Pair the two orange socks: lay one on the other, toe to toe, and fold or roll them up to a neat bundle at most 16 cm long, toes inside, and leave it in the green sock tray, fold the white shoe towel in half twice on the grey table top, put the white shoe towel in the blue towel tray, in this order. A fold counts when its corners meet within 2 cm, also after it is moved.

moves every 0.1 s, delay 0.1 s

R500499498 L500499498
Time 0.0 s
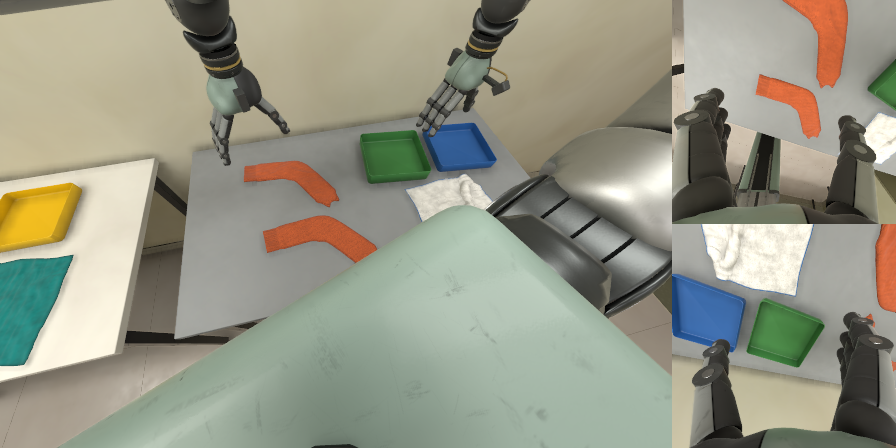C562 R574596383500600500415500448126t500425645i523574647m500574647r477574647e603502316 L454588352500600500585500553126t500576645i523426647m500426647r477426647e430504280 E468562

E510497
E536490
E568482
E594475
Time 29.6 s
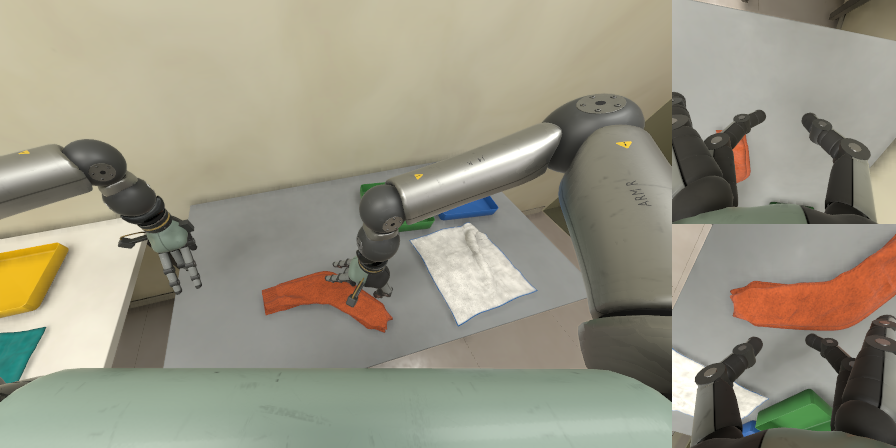C553 R519644306500600501411500546050t500465645i523598633m500533647r477598633e584542319 L400637327499600500467500594042t500530645i523398629m500471647r477397629e361544269 E500553

B504496520
R501499499 B508493538
B511491552
B513489560
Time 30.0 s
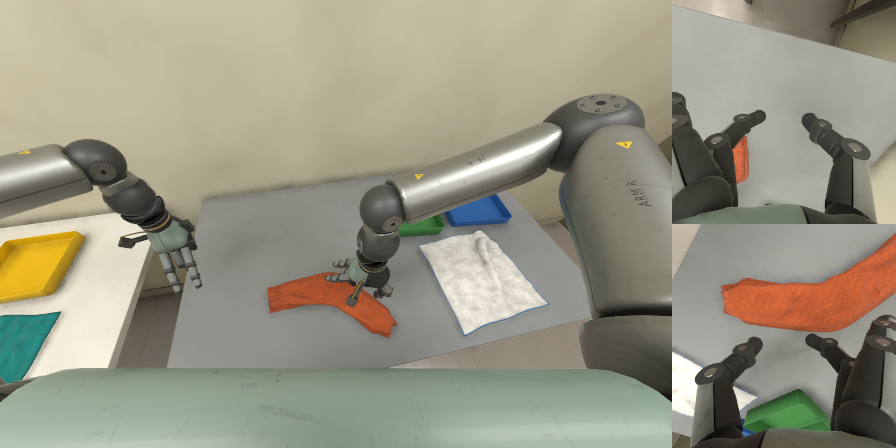C553 R519644306500600501411500546050t500465645i523598633m500533647r477598633e584542319 L400637327499600500467500594042t500530645i523398629m500471647r477397629e361544270 E500553

B513489560
B512491553
B509493539
L500499498 B504496521
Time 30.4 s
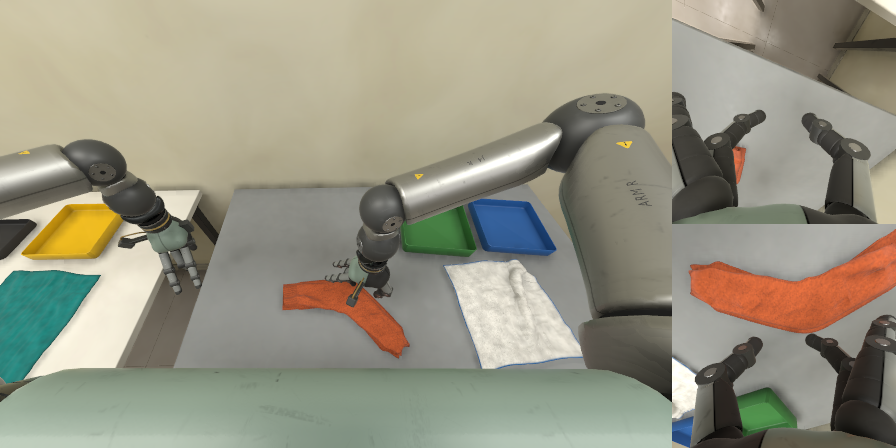C553 R519644306500600500411500546050t500465645i523598633m500533647r477598633e585542316 L400637326500600500467500594042t500530645i523398629m500471647r477397629e361544271 E500553

hold
hold
hold
hold
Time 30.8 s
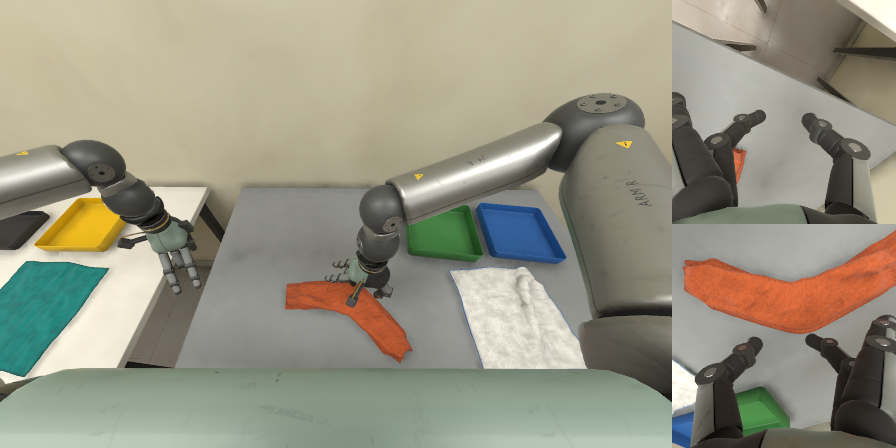C553 R519644306500600501411500546050t500465645i523598633m500533647r477598633e584542319 L400637326500600500467499594042t500530645i523398629m500471647r477397629e361544269 E500553

hold
hold
hold
hold
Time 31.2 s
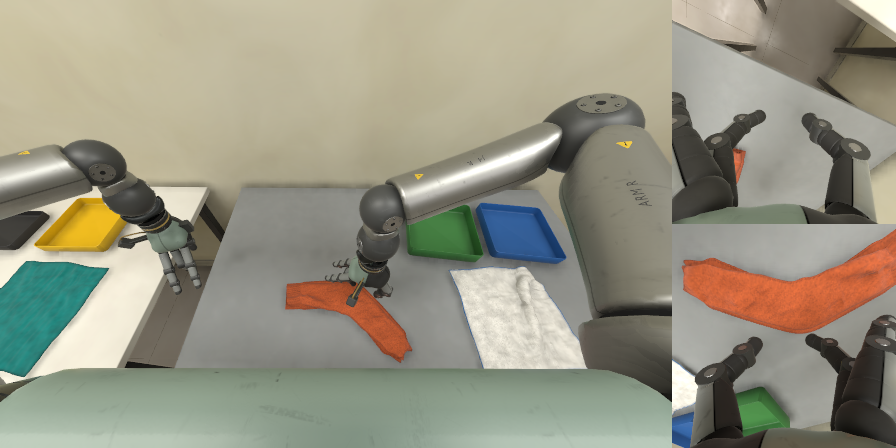C553 R519644306500600500411500546050t500465645i523598633m500533647r477598633e584542318 L400637326499600500467500594042t500530645i523398629m500471647r477397629e361544269 E500553

R501501499
R500508499
R499516498500501500500
R499522498
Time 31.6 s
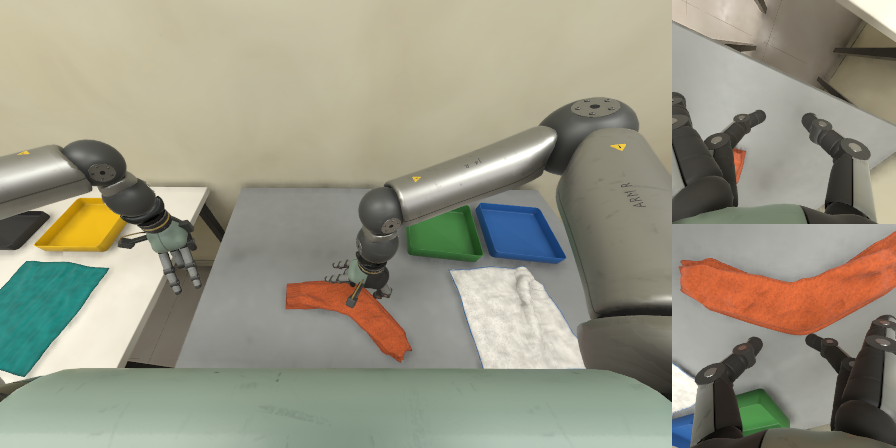C553 R519646306500600501411500546050t500465645i523598633m500533647r477598633e584544319 L400637326499600500467500594042t500530645i523398629m500471647r477397629e361544269 E500553

R499526498500502501500
R499528498
R500528498500501500500
R500527498500501500500
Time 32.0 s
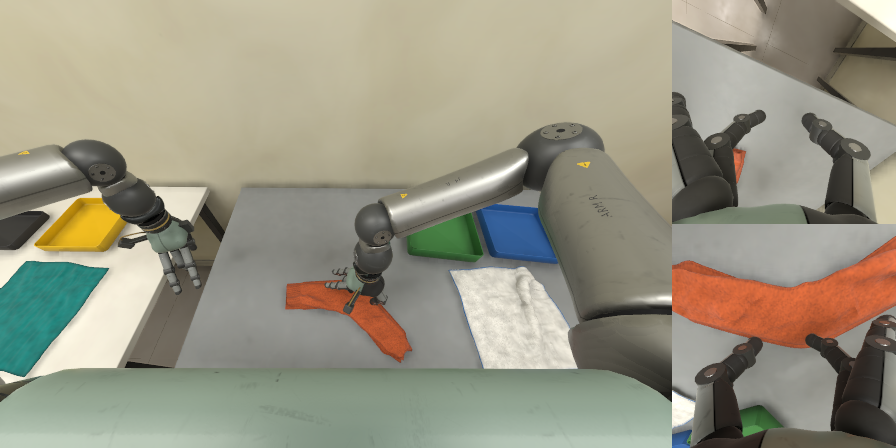C553 R518658306500600500412500548050t500465645i523598633m500533647r477598633e582552319 L400637326499600500467500594042t500530645i523398629m500471647r477397629e361544269 E500553

R500524499
R500518499
R501511499
R501506499
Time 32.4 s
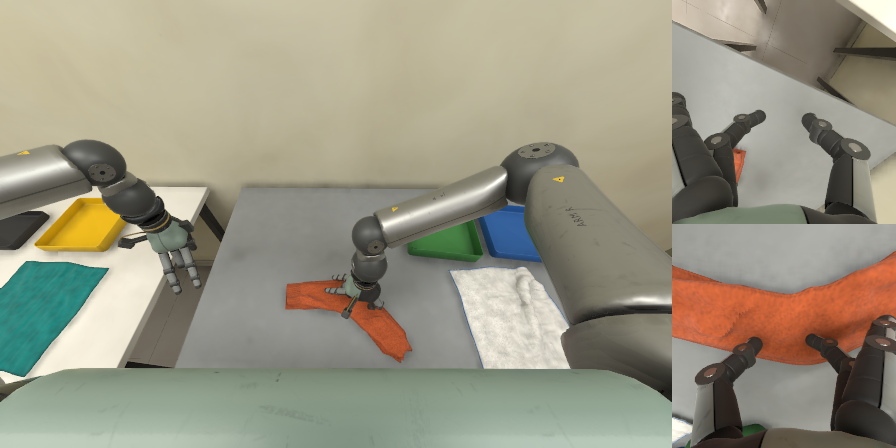C553 R518668305500600500413500549050t500465645i523598633m500533647r477598633e581560319 L400637326499600500467500594042t500530645i523398629m500471647r477397629e361544269 E500553

R501503499
hold
hold
R501501499t500500499
hold
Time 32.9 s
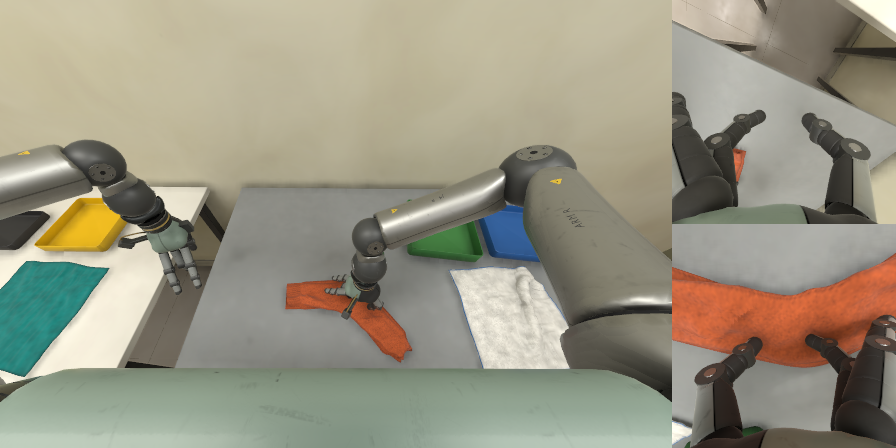C553 R518668306500600500413500549050t500465645i523598633m500532646r477598633e581561319 L400637327499600500467500594042t500530645i523398629m500471647r477397629e361544269 E500553

Rm500501500
Rt500501500
Rt500502500m500498500
Rt500505500m500496500
hold
Rm500496500
Rt500504500m500496500
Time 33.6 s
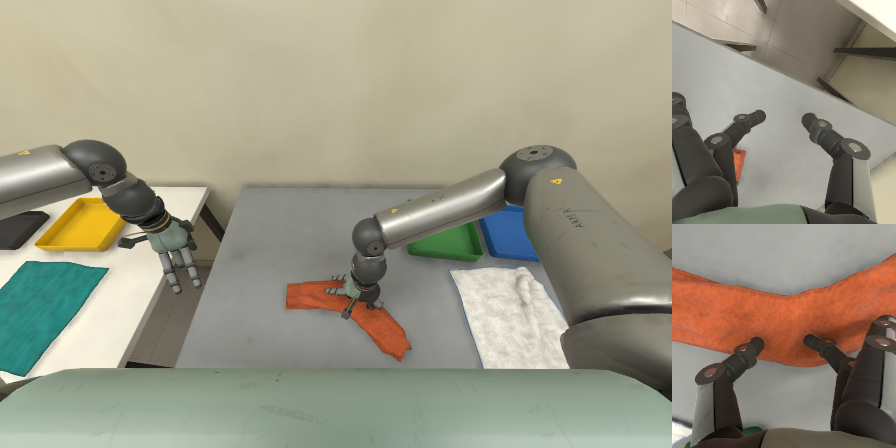C553 R518668306500600500413500549044t500468645i523598633m500530646r477598633e581561319 L400637327499600500467500594042t500530645i523398629m500471647r477397629e361544269 E500553

Rt500504500m500496500
Rt500504500m500496500
Rt500504500m500496500
Rt500504500m500496500
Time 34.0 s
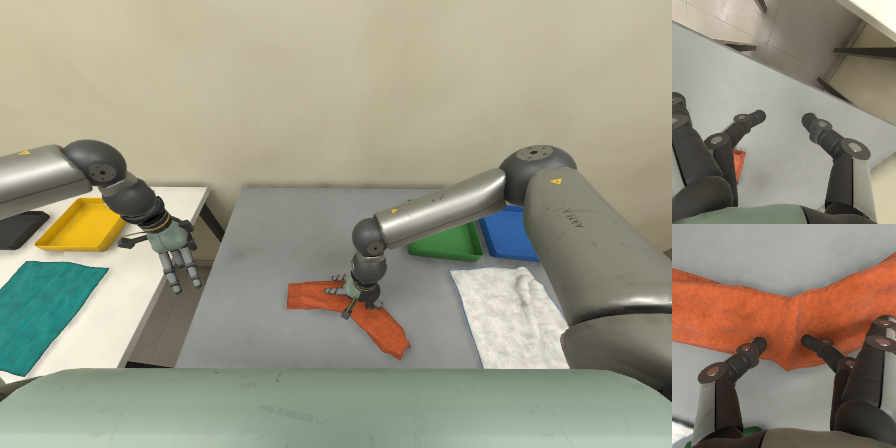C553 R518668306500600500413500549039t500471645i523598633m500527646r477598633e581561319 L400637327499600500467500594042t500530645i523398629m500471647r477397629e361544269 E500553

Rt500504500
Rt500504500m500496500
Rt500504501m500496501
Rt500504501
Rt500504500m500496500
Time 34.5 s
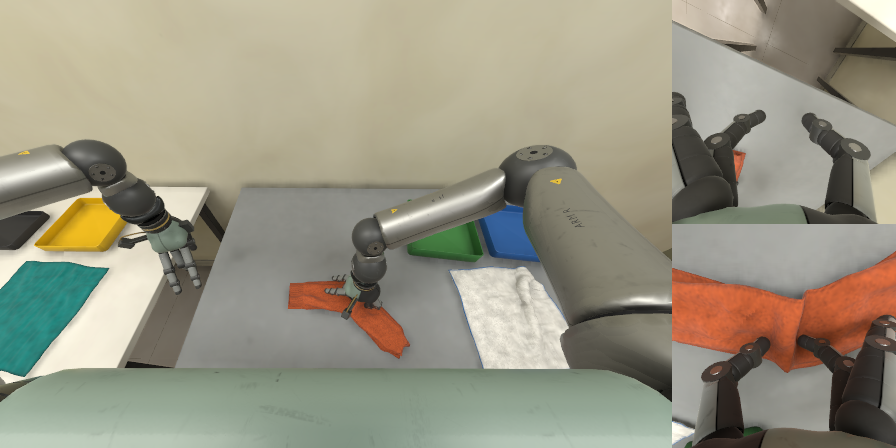C553 R518668306500600500413500549030t500475645i523598633m500523646r477598633e581561319 L400637327499600500467500594042t500530645i523398629m500471647r477397629e361544269 E500553

Rt500505500m500495500
Rt500505500m500495500
Rt500505500m500496500
Rt500505500m500496500
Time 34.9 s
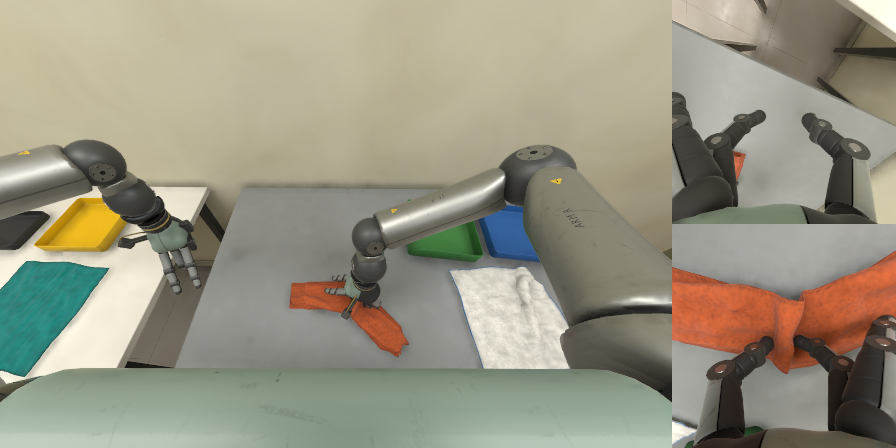C553 R518668306500600500413500549020t500480645i523598633m500518646r477598633e581561319 L400637327499600500467500594042t500530645i523398629m500471647r477397629e361544269 E500553

Rt500505500m500496500
Rt500505500m500496500
Rt500505500m500496500
Rt500505500m500496500
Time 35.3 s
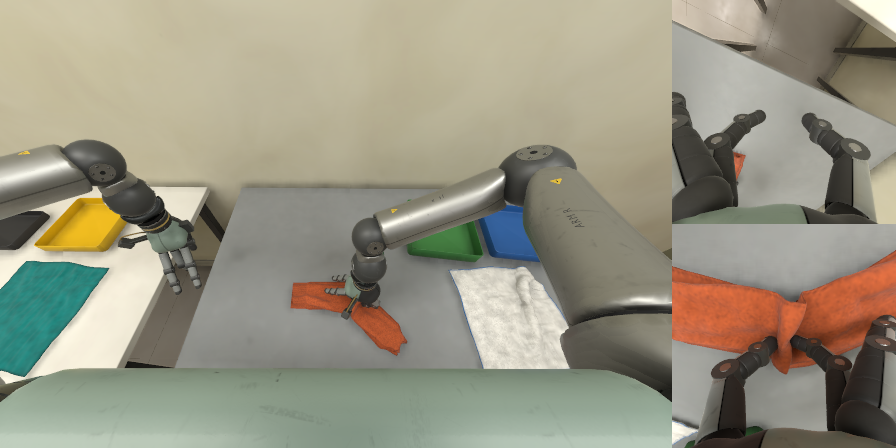C553 R518668306500600500413500549012t500485645i523598633m500514646r477598633e581561319 L400637327499600500467500594042t500530645i523398629m500471647r477397629e361544269 E500553

Rt500505500m500496500
Rt500505500m500495500
Rt500505500m500495500
Rt500500499m500494500
Rt500505498m500493497
Rt500510496i500501499m500485494r500501499
Rt500515494i500498502m500479490r500498502
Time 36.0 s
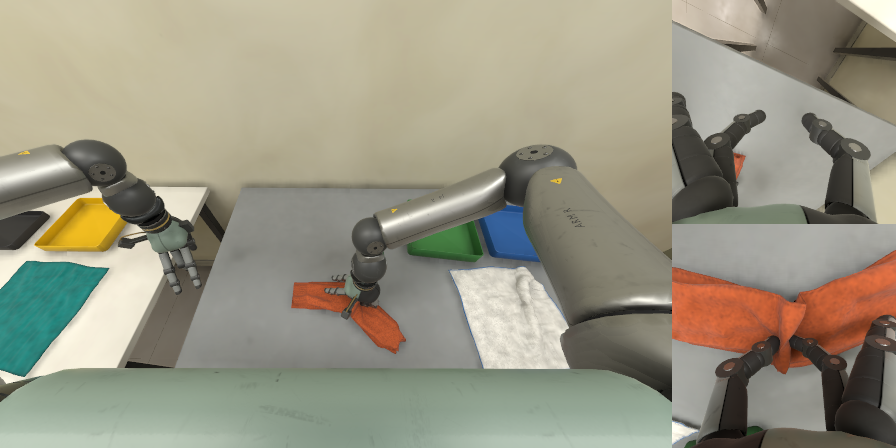C553 R518668306500600500413500549005t500489645i523597634m500511647r477597634e581561319 L400637327499600500467500594042t500530645i523398629m500471647r477397629e361544269 E500553

Ri500495504r500495504
Rt500514494i500495504r500495504
Ri500495504r500495504
Ri500496503r500496503
Ri500497502r500497502
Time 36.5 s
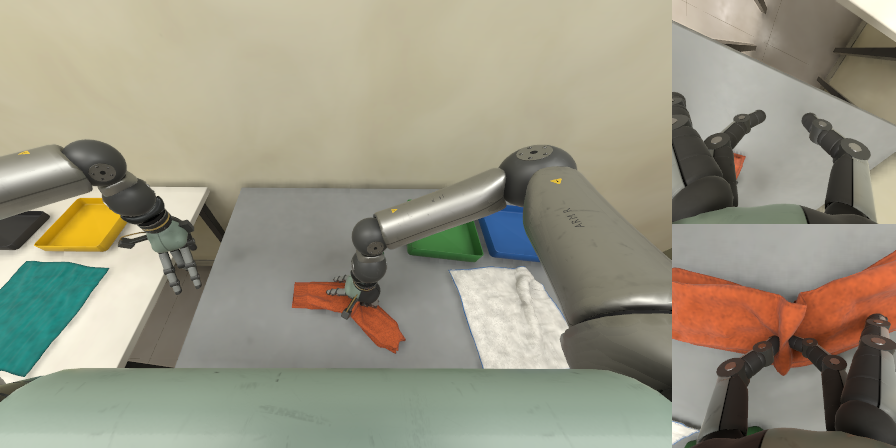C553 R518668306500600500413500549004t500489645i523590639m500511647r477590639e581561319 L400637327499600500467500594042t500530645i523398629m500471647r477397629e361544269 E500553

hold
hold
Ri500499501r500499501
Ri500498501r500498501
Ri500499500r500499500
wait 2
